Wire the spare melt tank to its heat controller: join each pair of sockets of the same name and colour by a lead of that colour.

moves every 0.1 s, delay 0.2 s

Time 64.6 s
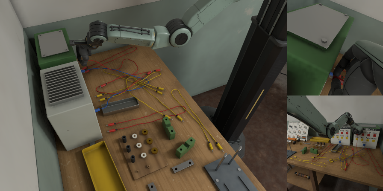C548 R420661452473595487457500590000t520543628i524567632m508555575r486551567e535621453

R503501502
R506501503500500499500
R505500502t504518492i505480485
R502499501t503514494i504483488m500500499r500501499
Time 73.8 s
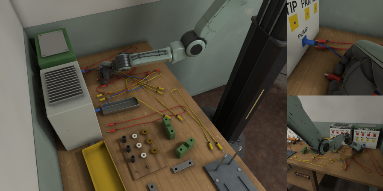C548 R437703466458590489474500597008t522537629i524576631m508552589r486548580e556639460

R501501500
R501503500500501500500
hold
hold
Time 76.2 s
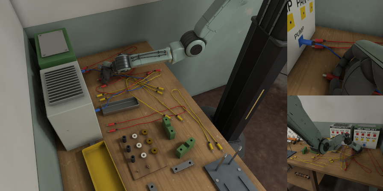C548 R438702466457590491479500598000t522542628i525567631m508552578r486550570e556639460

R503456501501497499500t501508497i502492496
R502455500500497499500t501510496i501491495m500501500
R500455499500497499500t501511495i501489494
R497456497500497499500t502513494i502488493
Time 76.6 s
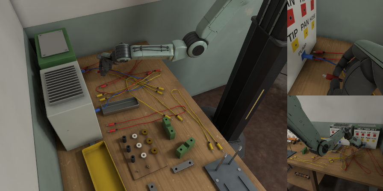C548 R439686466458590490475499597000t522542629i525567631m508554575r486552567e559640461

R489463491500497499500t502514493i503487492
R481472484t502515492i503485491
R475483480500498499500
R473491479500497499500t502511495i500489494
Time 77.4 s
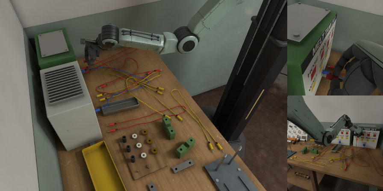C548 R427662456461591487468500595000t522542629i526566631m508554576r486552567e545630455

R500500500
Ri501493496
Rt502509496i502492495m500500501
R499500501501499499500t502510496i502491495
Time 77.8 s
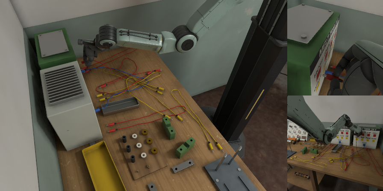C548 R426662454461591487468500595000t522542629i525566631m508554575r486552567e543629455

R497500501501499498500
R496500500
R495501499t501510495
R495500498
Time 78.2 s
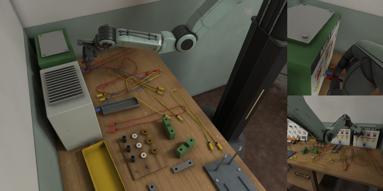C548 R425662454462592487467500594000t522542629i525566631m508554576r486552567e542628455

R496499498
R496500498
R495500497t502511495i501489494
Rt503513494i502488493
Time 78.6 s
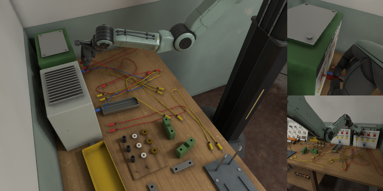C548 R423662454463592487467500594000t521542629i525566631m508554576r486552567e541626454

R496500498t504515493i503486492
Rt504517491i503484490
Rt504519490i504482489
Rt505521488i504481487
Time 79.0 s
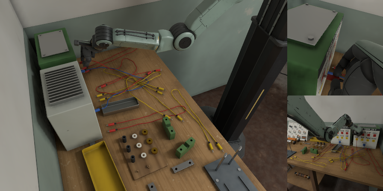C548 R423662454463592487467500595000t521542629i525567631m508554576r486552567e540626454

Rt505521489
hold
Rt505522488i504479486
R497501498t506524486i505477484
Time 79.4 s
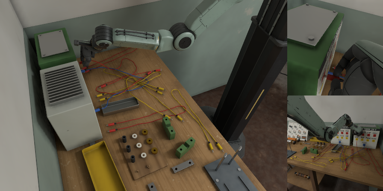C548 R422662454463592487467500594000t520542628i525567631m508554576r486552567e540626454

Rt506525485
hold
R497501497
R495501497
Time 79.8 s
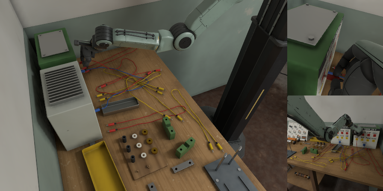C548 R422662454462592487467500594000t521542629i525567631m508554576r486552567e540626454

R493501496
R492500496
R491501496
R490501495
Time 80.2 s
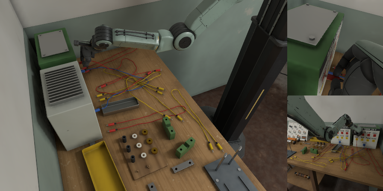C548 R422662453463592487467500594000t521543628i525567631m508554576r486552567e539625454

R489500494
hold
hold
R491500495
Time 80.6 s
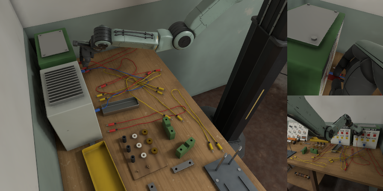C548 R421663453463592487467500595000t519543628i525567631m508554576r486552567e538624453

hold
hold
R490500494
R489499492
R489499492
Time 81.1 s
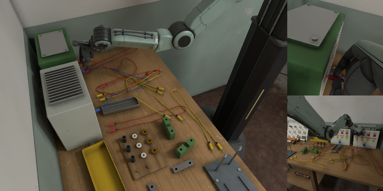C548 R421663453463592487467500595000t518543628i525567631m508554576r486552567e538624453

hold
hold
hold
R496500497
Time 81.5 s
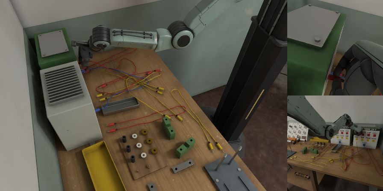C548 R420662452463592487468500595000t518543628i525567631m508554576r486552567e537623453

R499500499
R500500500
R501500500
hold
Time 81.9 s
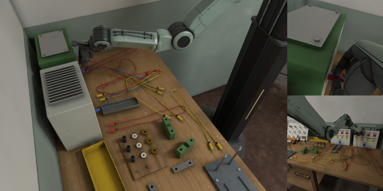C548 R420662452462592487467500594000t519543628i525567631m508554576r486552567e538624453

hold
R501499500t504518491i503482489
R503497501t501506497i501493497
R506491503t500499500i499500500
R511486505t500500499i500499500
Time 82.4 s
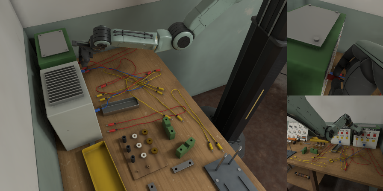C548 R421662453463592487467500594000t520543629i525567632m508554576r486552567e538624453

R522492509499498504500i500499499
R532504512498497507500t500499500i500503499m500499503r500499502
R536515512497495508500t501495501i499507499m500499507r500497507
R535520510497493507500t502494501i499508499m500500507r501497508
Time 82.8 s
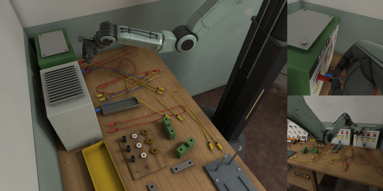C548 R428659455460590486465500594000t520543628i525567632m508554576r486552567e543629455

R533523508498489505500t502496500m500500507r500498508
R529521504499486502500t501499500i500502500m500499506r500499506
R524518501500486500500m500499505r500500504
R519514499500487499500t500501500
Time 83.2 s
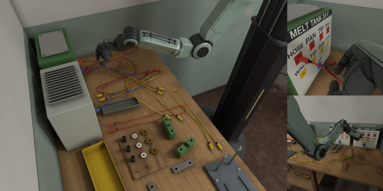C548 R442667459454586476453499588008t522537629i524575631m508553585r487548576e565644462

R513511499500490499500m500500502
R508507500500494499500
R505504500500497499500
hold
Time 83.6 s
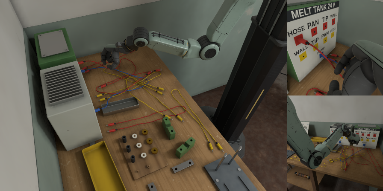C548 R450673458460586469438500579006t522538629i524575631m508552589r487549579e576649466

R500500500
hold
hold
R498500498501501499500
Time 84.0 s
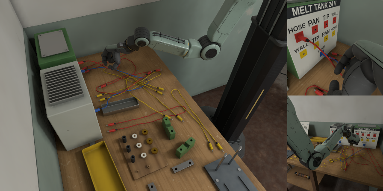C548 R451673458461586468437500578006t522538629i524575631m508552590r487549579e578649467

R494500494502504498500
R489500489502509497500
R484501484503513495500
R484509485504512495500
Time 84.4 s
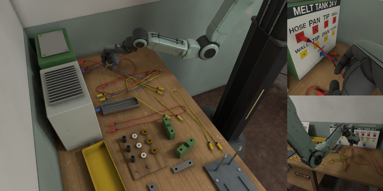C548 R449674457461588472441500580006t522538629i524575631m508552590r487549579e575648466

R489521489503508496500
R495531495501505498500
R499535499
R500536500500500500500
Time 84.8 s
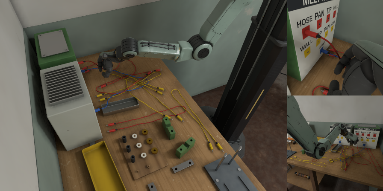C548 R443680451464591481454500589006t522538629i524575631m508552590r487549579e565643459

R500536500
R500531500
R501524500
R502514498
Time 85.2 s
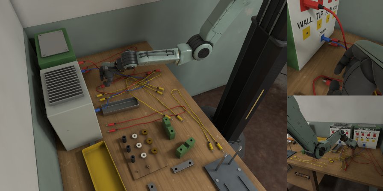C548 R443696451464591482455500589006t522538629i524575631m508552590r487549579e564643459

R504507495
R503505494
R502506496
R501505498
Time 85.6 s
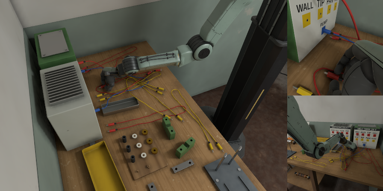C548 R444702450464591482455500589006t522538629i524575631m508552590r487549579e565643459

hold
hold
Rt500501500i500497499
Rt500503501i500495500
Ri500495500
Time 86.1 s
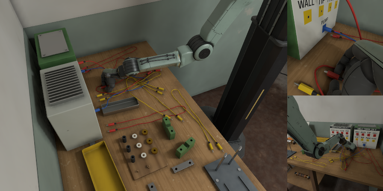C548 R445703449463591482455500589006t522539628i524575631m508552590r487549579e565643458

Rt500503500i501495500
Rt500503500i501495500
Rt500499499i500499499
Rt500503498i501495497m500500498r500500499
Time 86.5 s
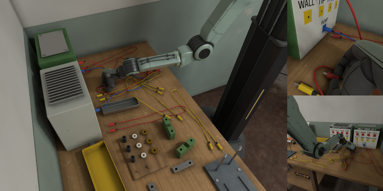C548 R445703449463591482455500589001t523541629i524570631m508552590r487549579e565643458

Rt500507497i501492496m500499496r500500496
Rt501509497i502491496
Ri501492496m500500496r500500496
Rm500500496r500500497
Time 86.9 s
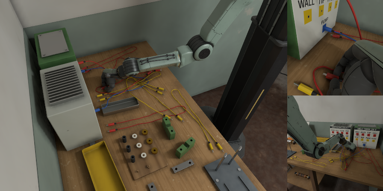C548 R445704449463591482455500589000t523542628i525568630m508552588r487549578e565643458

Rt501508497i501492496m500500496r500500497
Rm500500496r500501497
R500499500t501510495i502490495m500500496r500501497
R501493500t502513494i503487493m500500496r500501497
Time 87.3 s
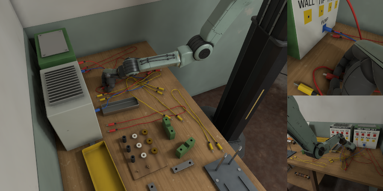C548 R445704449463591482455500589000t523543628i525568630m508552583r487549573e565643458

R501484500500501500500t501512495i502488494m500501497r500501497
R502471499500502500500t501508497i500492496m500501498
R503462498500503499500t501506497i499494497m500501498r500501498
R503458498500503499500t501507497i501493497m500501498r500501499
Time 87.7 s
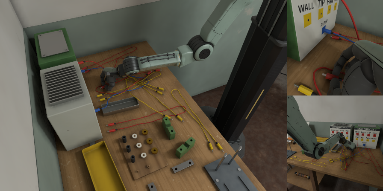C548 R445700449463591482455500589000t522543628i527567631m508552578r487550569e566644458

R503457498500503499500t502509496i502492496m500501499
R503456497501503499500t501510495i502490494
R503457493501503499500t502512494i502489493
R505461484500503499500t502513494i502488493
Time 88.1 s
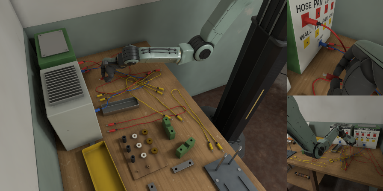C548 R447682449463592484459500591000t522543628i525567631m508554575r487551567e565643457

R506467473500504499500t502514493i503486492
R507478462501503499500
R507489455501502499500
R503495453500502499500t502512494i503488493
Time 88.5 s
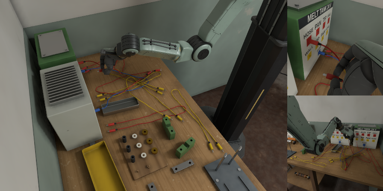C548 R449665442463592486464500593000t522543628i525567631m508554576r487551567e561640452

R497496455t502511495i502490494
R491498462500501500500t501509496i501491495
R487500470t502511495i500490494
R487500480t502512494i502488493
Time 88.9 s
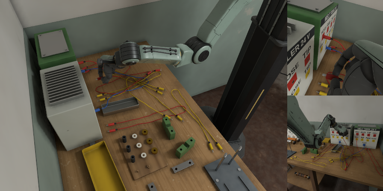C548 R450662422464592488467500594000t522543629i527567631m508554576r487551567e557635442

R491500489t502514493i502487492
R496500495
Rt502510495i501490494
Rt501506497i501494497r500501499
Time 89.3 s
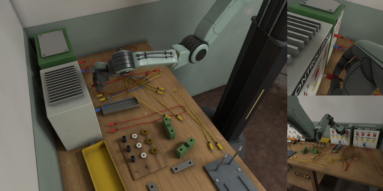C548 R445662412464592488468499595000t522543629i525567631m508554576r487551567e551629436

hold
Rt502508497i502493496
R498500500500499499500t502509496i502492495r500500501
R497500500500498498500i502491495
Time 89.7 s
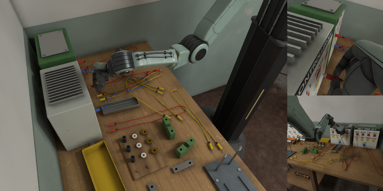C548 R445662412464592488467499594000t522542628i525567631m508554576r487552567e551628435

R496500500t501510496
R496500499
R495499498501500500500
R495499498
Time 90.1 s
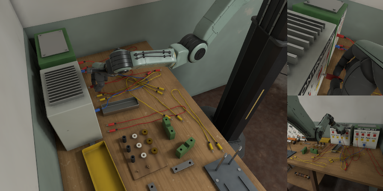C548 R444662412465593487466500594000t522543629i525567631m508554576r487552568e550628435

R495499498
R495500498t503510495i501489494
Rt504512494i502487493
Rt504514493i502486492
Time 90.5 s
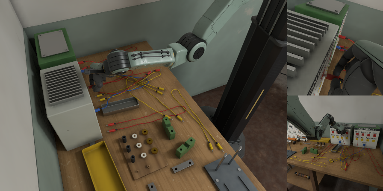C548 R442662411466593488466499594000t521543629i525568631m508554576r487552568e548626434

Rt504516491i503484490
Rt504518490i503482489
Rt505520489i504481488
Rt505522487i504479485
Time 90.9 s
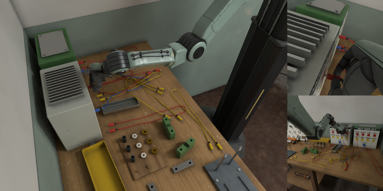C548 R442662411465593488466499594000t521543628i524567631m508554576r487552568e548625434

Rt506524486i505477484
R497500498
hold
R497500498
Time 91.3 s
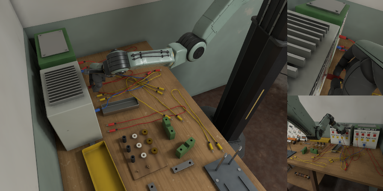C548 R442662411465593488466499594000t521543628i525567631m508554576r487552568e548625434

R495500498
R493500497
R492500496
R490500496
